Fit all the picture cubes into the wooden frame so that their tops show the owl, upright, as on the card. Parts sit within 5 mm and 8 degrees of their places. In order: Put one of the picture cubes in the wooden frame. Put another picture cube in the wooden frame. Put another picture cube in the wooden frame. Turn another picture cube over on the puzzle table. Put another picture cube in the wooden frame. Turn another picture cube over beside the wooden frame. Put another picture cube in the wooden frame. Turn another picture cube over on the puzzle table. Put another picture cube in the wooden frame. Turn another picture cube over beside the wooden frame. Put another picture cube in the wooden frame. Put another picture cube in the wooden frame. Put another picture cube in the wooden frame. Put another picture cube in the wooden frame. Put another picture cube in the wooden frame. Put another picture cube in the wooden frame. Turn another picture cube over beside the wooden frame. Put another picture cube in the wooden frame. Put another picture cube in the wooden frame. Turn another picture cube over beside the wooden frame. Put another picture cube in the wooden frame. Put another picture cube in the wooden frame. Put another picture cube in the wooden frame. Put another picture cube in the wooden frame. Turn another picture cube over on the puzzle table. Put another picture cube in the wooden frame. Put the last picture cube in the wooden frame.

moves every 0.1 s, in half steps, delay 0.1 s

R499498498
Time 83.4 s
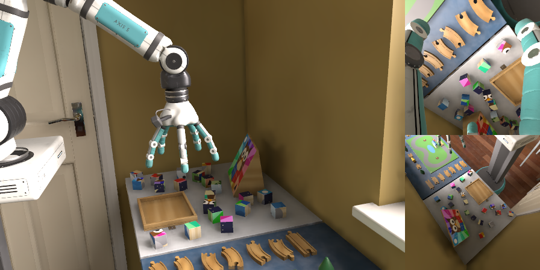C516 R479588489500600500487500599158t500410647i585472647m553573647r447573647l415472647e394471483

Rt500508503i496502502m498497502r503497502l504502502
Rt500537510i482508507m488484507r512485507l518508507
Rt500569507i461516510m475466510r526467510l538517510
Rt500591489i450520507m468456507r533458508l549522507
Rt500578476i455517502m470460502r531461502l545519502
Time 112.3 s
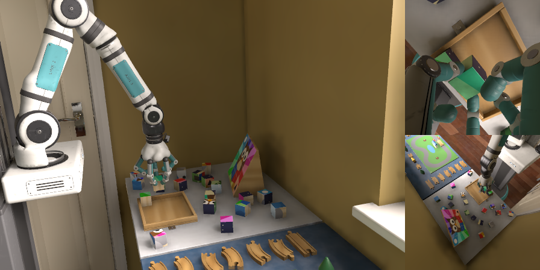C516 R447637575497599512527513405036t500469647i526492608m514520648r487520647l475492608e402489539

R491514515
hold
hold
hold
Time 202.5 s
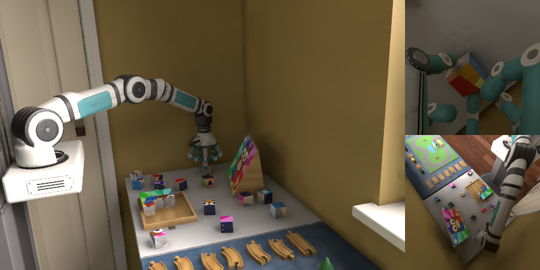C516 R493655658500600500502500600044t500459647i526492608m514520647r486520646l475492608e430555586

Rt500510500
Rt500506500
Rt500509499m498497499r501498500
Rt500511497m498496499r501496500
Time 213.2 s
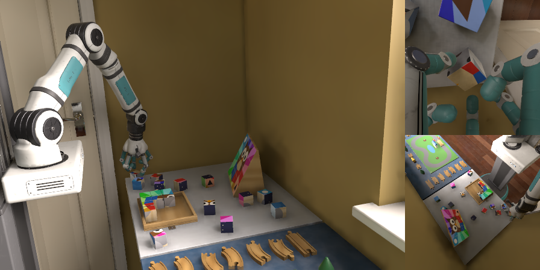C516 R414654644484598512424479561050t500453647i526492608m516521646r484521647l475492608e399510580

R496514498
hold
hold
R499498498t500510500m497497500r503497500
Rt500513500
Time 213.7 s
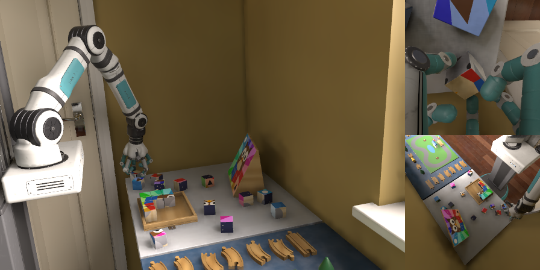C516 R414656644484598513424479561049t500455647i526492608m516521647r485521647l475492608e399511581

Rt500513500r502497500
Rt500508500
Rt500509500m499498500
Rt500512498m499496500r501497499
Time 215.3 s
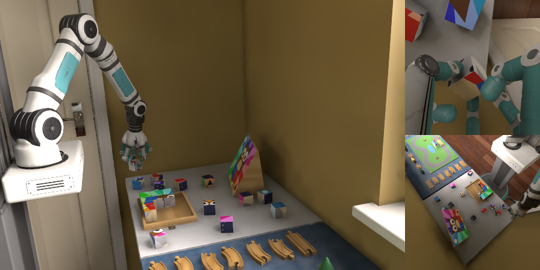C516 R417638637484598516426478563037t500467647i526492608m514519648r487519647l475492608e396499568

R552480375512526504500
R553486370513530506500
R553492370514532507500
R553494370514532507500
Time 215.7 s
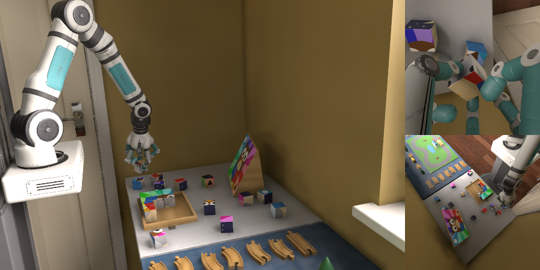C516 R429635610484594529442468575037t500467647i526492608m514519648r487519647l475492608e399491550

R552498371514532510500
R553500372514532510500
R554504374515530512500
R550506376515528512500
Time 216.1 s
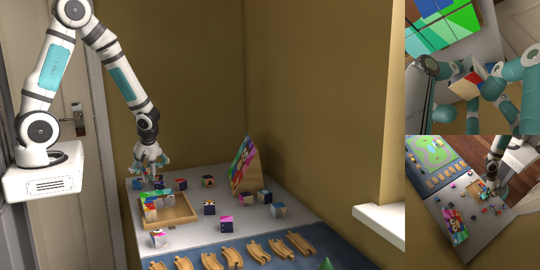C516 R441635584485589543463455581037t500467647i526492608m514519647r487519647l475492608e405490536

R550510379511524510500
R547512386508518509500
R536516412504510507500
R522520445
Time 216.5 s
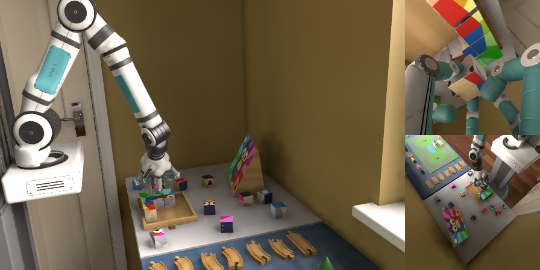C516 R451637561486584552478446582037t500467647i526492608m514519647r487519647l475492608e415493525

R509514477
R503504493
hold
hold
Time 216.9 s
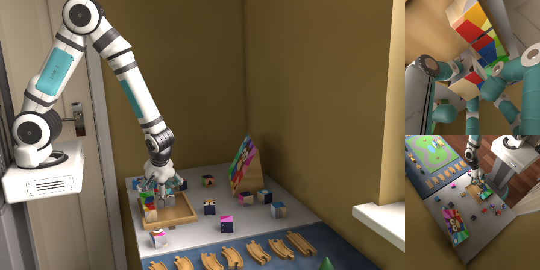C516 R452639559486585551478447582037t500467647i526492608m514519647r487519647l475492608e417494524

hold
hold
R499508498502500499500
R502520499
R502536499503502501500
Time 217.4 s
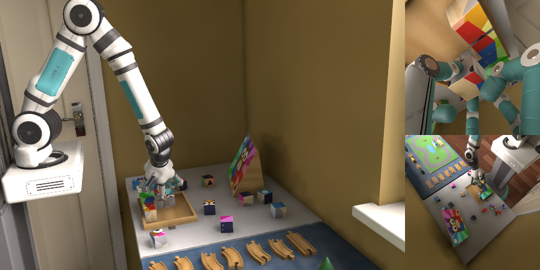C516 R452642559486584552478447582037t500467647i526492608m514519647r487519647l475492608e419495524

R499546498
R497544499503500501500
R496534501
R494522502
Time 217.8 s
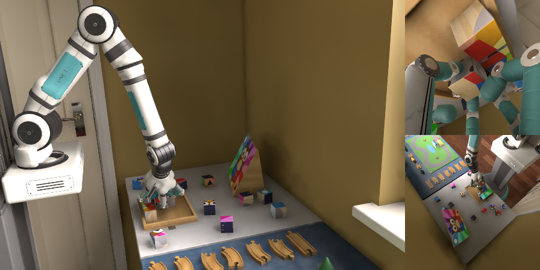C516 R452650559486584553479445581037t500467647i526492608m514519647r487519647l475492608e428502524

R491512501
R491508501
hold
hold
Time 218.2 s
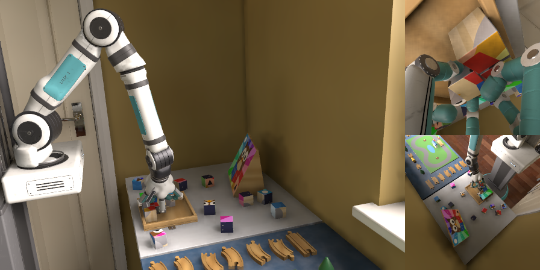C516 R451653559486584553479445581037t500467647i526492608m514519647r487519647l475492608e430503524

R500498500
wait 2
Rt500488500m502502500r498502500
Rt500489499m503504500r497504500
Rt500490498m504505500r496505500
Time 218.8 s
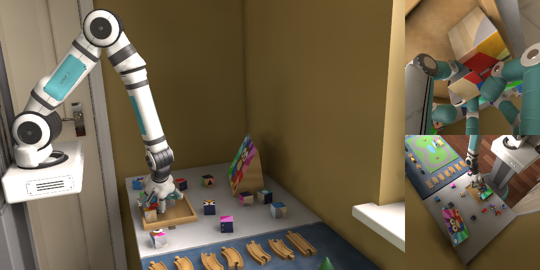C516 R451653560486584553479445581043t500460647i526492608m515520647r486520647l475492608e429503524

Rt500487498m502503500r498503500
Rt500492500m499500500r501500500
Rt500496501
Rt500502501
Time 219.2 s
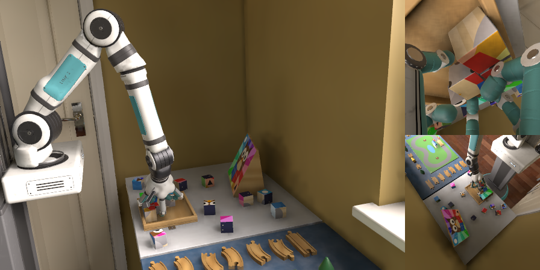C516 R451653560486584553479445581054t500450646i526492608m516522647r485522647l475492608e429503524

Rr500499500
hold
hold
R498498501
R498498504
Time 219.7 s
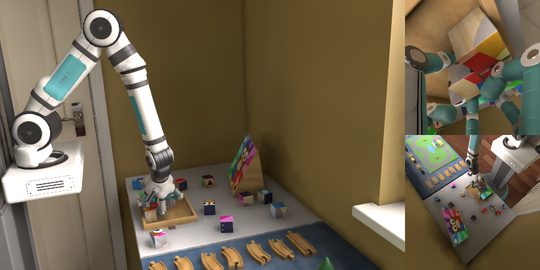C516 R451653560486584553479445581051t500452646i526492608m515522647r485522647l475492608e429503524

R495496510
R494486513
R495458510
R494430513498502501500
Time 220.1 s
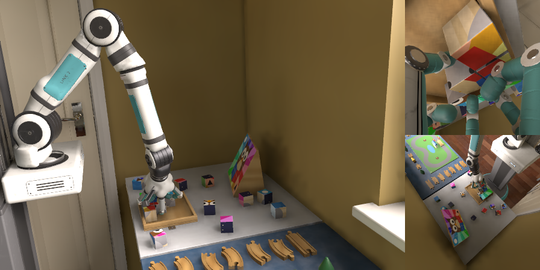C516 R450651562486584553479445581051t500452646i526492608m515522647r485522647l475492608e426500526

R491426549492506503500m500500499
R488442587483512504500t500501500
R487468604477518505500
R488488599474522505500
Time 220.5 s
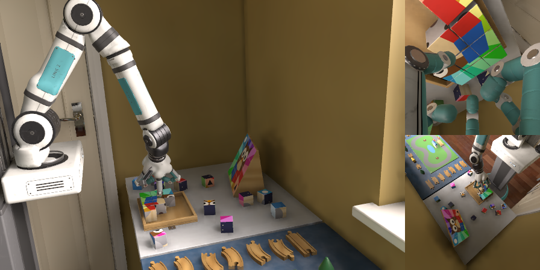C516 R448638574488588546485452587051t500453646i526492608m515521646r485522647l475492608e410491534

R489498589476524504500
R489500581478524503500
R489500574478522503500
R491502570479520502500
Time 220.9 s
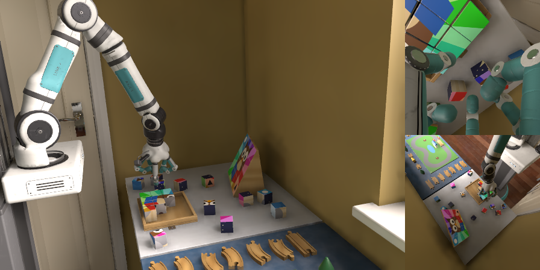C516 R446638593492595531501469595050t500453646i526492608m515522646r485522647l475492608e406492545

R491504570481520500500
R491506570480522499500
R491506573479522497500
R489510579479524497500
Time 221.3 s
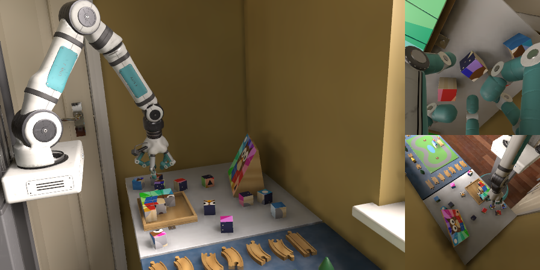C516 R444639608496599516515484598050t500453646i526492608m515522646r485522647l475492608e404496556

R487514590479524497500
R487518597479524497500
R489520581486516497500
R492518553494508499500
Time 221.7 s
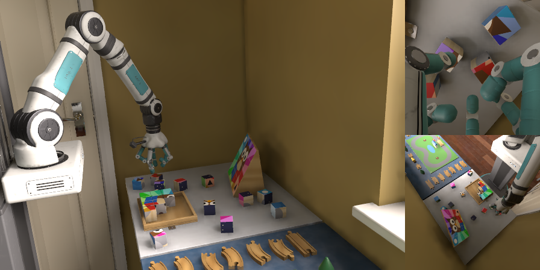C516 R441643627500600501530499595050t500453646i526492608m515522646r485522647l475492608e404505571

R496508524
R499502506
hold
hold
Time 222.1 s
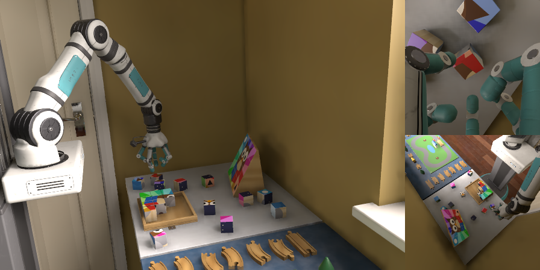C516 R441645632500600500532500595050t500453646i526492608m515522646r485522647l475492608e405507574

R498506497
R498518497
R498532497
R497538495
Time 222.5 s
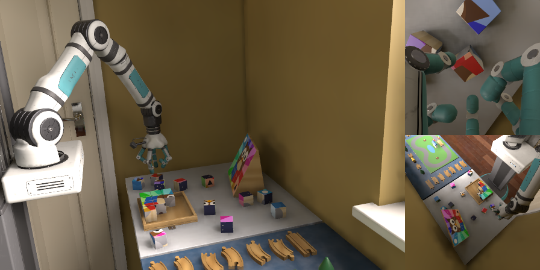C516 R441648632500600500532500595050t500453646i526492608m515522646r485522647l475492608e406509575

R497534495
R497524495
R499510498
R499502498
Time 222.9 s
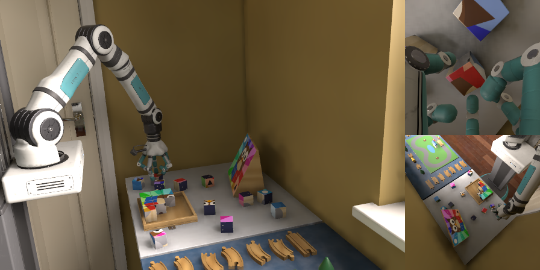C516 R440655632500600500532500595050t500453646i526492608m515522646r485522647l475492608e407512578

hold
hold
Rt500513501m498496500r502497500
hold
Rt500513500
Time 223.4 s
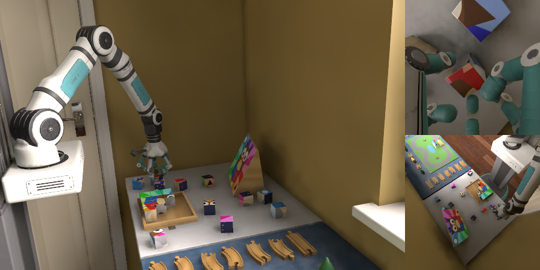C516 R440655632500600500532500595041t500462647i526492608m514519646r486520647l475492608e407512578

Rt500507499
Rt500507499
Rt500510498m499498500r501497499
Rt500512497m499497499r502496498
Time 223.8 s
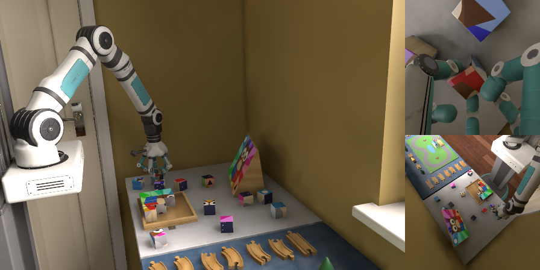C516 R440655632500600500532500595038t500467647i526492608m514520647r486520647l475492608e407512578

Rt500513496m498495499r502494497
Rt500513495m498492498r503492496
Rt500513495m498490497r503490495
hold
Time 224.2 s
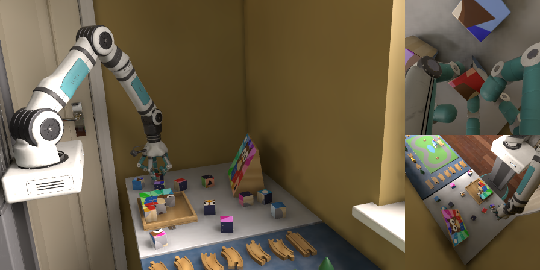C516 R440655632500600500532500595037t500469647i526492608m513520648r487520647l475492608e407512578

hold
R499480498
R499454496
R501420483502500499500
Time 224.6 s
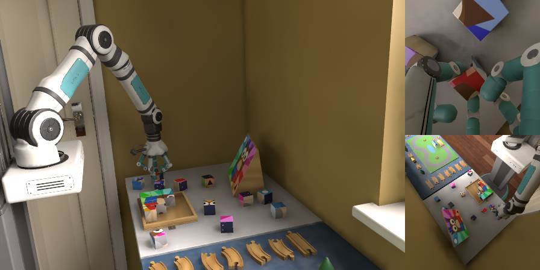C516 R440651632500600500532500595037t500469647i526492608m513520648r487520647l475492608e406509576

R505400461503498501500
R513420417508488502500
R518456381514478503500
R519480365517472503500
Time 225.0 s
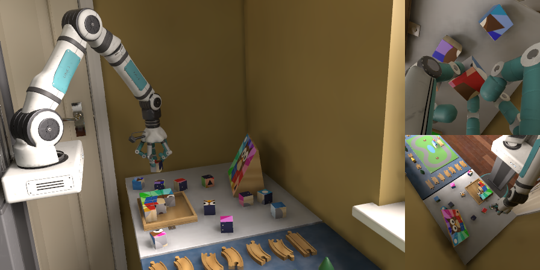C516 R443635616499600506524494597037t500469647i526492608m513520648r487520647l475492608e402496559

R519486373517472501500
R518492381517472501500
R515496388516472499500
R514498390516474499500
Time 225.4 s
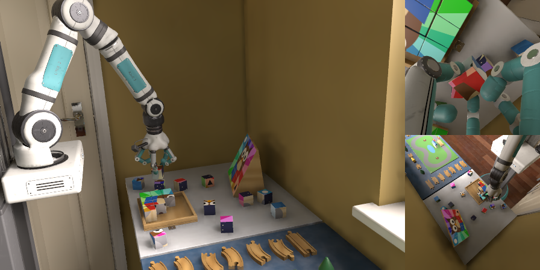C516 R447633591495598519505481598037t500469647i526492608m513520648r487520647l475492608e402490543

R515498392516474499500
R518502388517472496500
R517506384518472495500
R517508379516476495500
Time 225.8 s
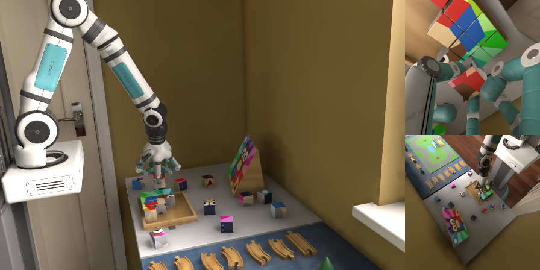C516 R451634568492595531486468594037t500469647i526492608m513520648r487520647l475492608e404488532

R518512381514480496500
R512518409508486497500
R507520445
R502514477
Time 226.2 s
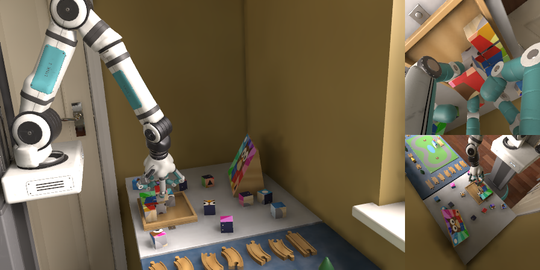C516 R454637549491592537476462589037t500469647i526492608m513520648r487520647l475492608e411490523

R500504493
hold
hold
R499508496502500503500
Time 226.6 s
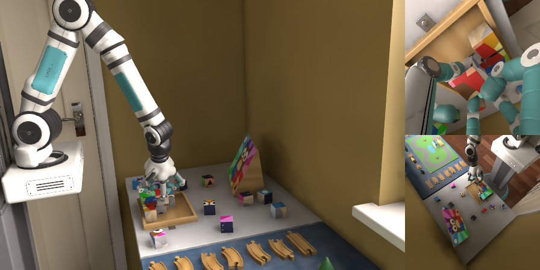C516 R455638548491593536476463590037t500469647i526492608m513520648r487520647l475492608e411491523

R500520493503500505500
R501538494504498507500
R498548497503498505500
R497546499
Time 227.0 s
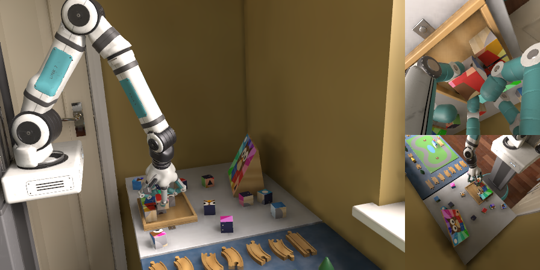C516 R454647548486591539477459588037t500469647i526492608m513520648r487520647l475492608e420496522

R496534501
R493520504
R492510505
R492506503
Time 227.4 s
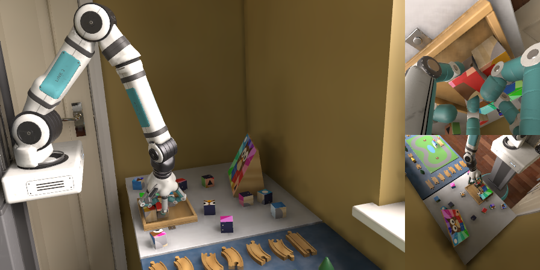C516 R454651549486591539477459588037t500469647i526492608m513520648r487520647l475492608e425499523

R496504501
hold
hold
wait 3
R497500499
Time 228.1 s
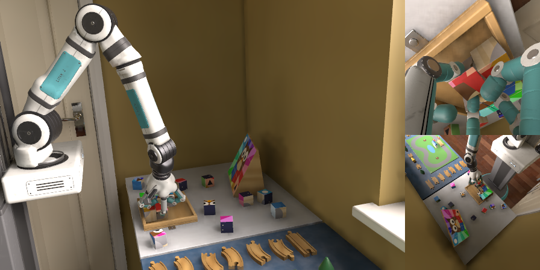C516 R453652549486591538477459588037t500469647i526492608m513520648r487520647l475492608e425499523

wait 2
Rt500487500m504503499r498502500
Rt500490498m505504499r497504500
Rt500492497m506503499r496505500
Rt500487499m502502499r498503500
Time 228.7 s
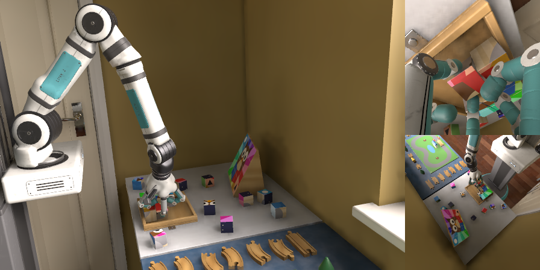C516 R453652549486591538477459588046t500461646i526492608m517522647r485522647l475492608e425499523

Rt500490501m499499500r500499500
Rt500493502r501498500
Rt500499501m498499500
hold
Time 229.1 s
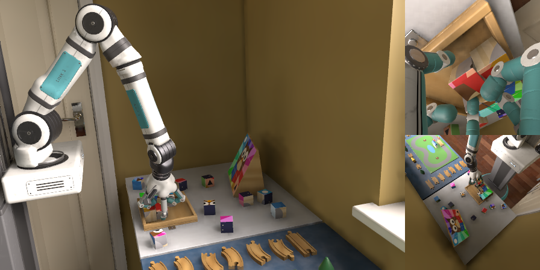C516 R453652549486591538477459588054t500451647i526492608m517522647r484523647l475492608e425499523

Rt500501500
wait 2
R498498501
R496498505
R497496509r500499500
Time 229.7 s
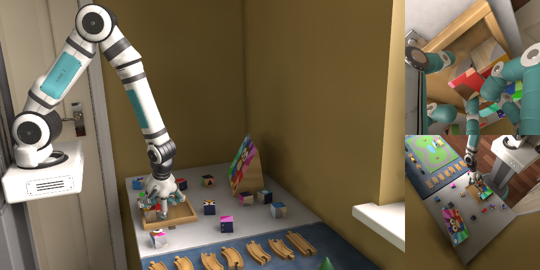C516 R453652549486591538477459588052t500452647i526492608m516522647r485522647l475492608e425499524

R496492512t500501500
R495482510
R497470509501502502500
R506448506498510504500
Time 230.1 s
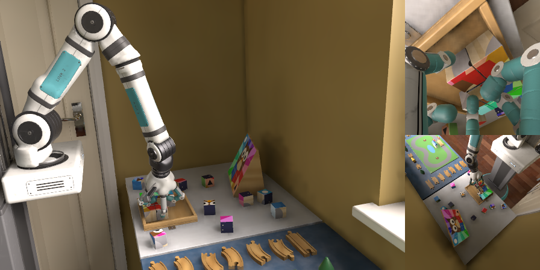C516 R452649552486591538477459588052t500452647i526492608m516522646r485522646l475492608e422497525

R519434504493520507500
R534450504488534510500
R544478505484548515500
R547494505482558516500t500501500
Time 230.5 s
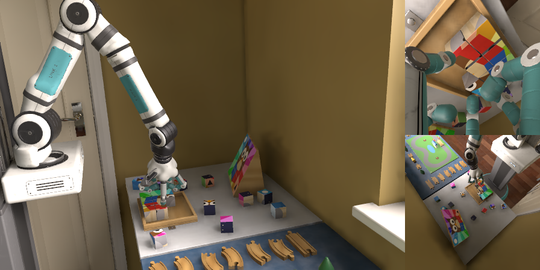C516 R458639553488593535497465593051t500452647i526492608m516522646r485522646l475492608e415493526

R547498505482562516500
R544498505481562515500
R543500503480562513500
R543502503482564512500
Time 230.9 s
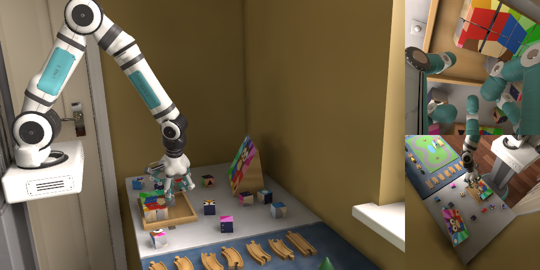C516 R468639554490596526541480589051t500453647i526492608m516522646r485521646l475492608e418495529

R544502505482564509500
R542502506483564507500
R541502504484564505500
R541502504484566505500
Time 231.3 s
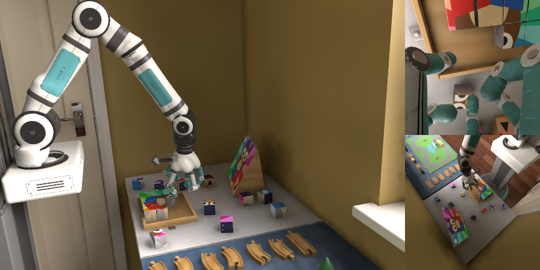C516 R477640555494598517578494562051t500453647i526492608m516522646r485521646l475492608e421497532

R544504505484566505500
R544506505485566503500
R544508505486566500500
R548508504486566497500
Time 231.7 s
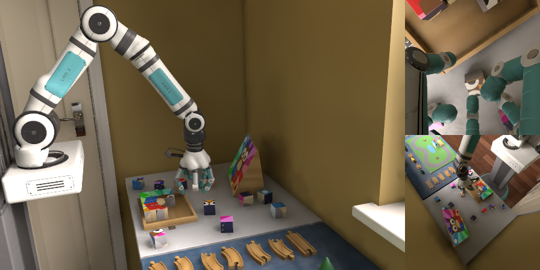C516 R488642557497600506599502513051t500453647i526492608m516522646r485521646l475492608e426501535

R551510505488560496500
R545514504492542498500
R537514502496524498500
R521508499499510498500
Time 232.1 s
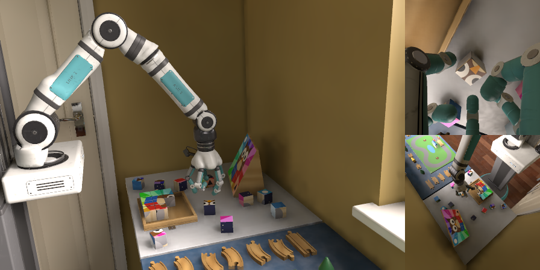C516 R497644558500600500598501482051t500453647i526492608m516522646r485521646l475492608e431507538

hold
R499498498
hold
R499500498
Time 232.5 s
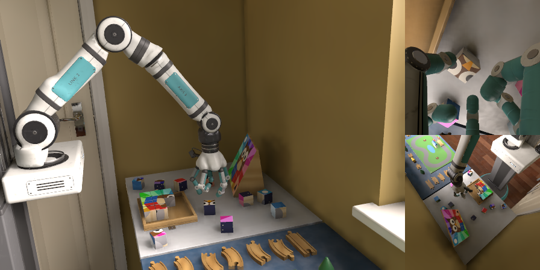C516 R499645558500600500598500480051t500453647i526492608m516522646r485521646l475492608e432507538

R498508497500494500500
R496518493500488500500
R497532492500482500500
R497538492500480500500
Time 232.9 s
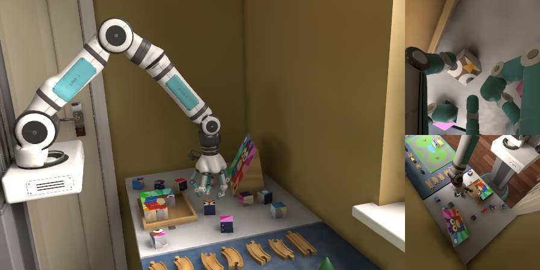C516 R498649557500600500599500487051t500453647i526492608m516522646r485521646l475492608e434509539

R497534495500486500500
R498524497
R498512497
hold
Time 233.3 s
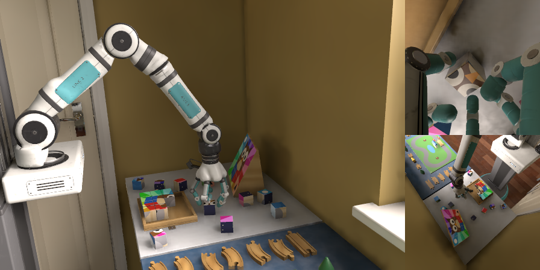C516 R498655556500600500600500494051t500453647i526492608m516522646r485521646l475492608e437513539

R499498498
hold
Rt500511500m497496500r502497500
Rt500514500
Rt500514500r502497500
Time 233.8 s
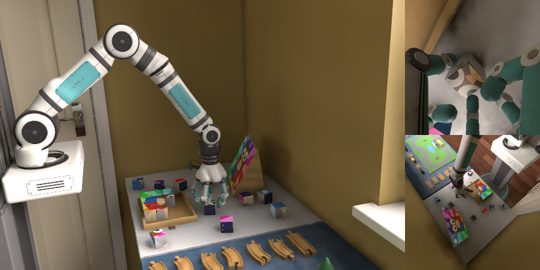C516 R498655556500600500600500493042t500462647i526492608m514520647r486520647l475492608e437513539

hold
Rt500507499r501498500
Rt500509498m499498500r501496499
Rt500511496m498496499r502495499
Rt500512495m498495499r502493498
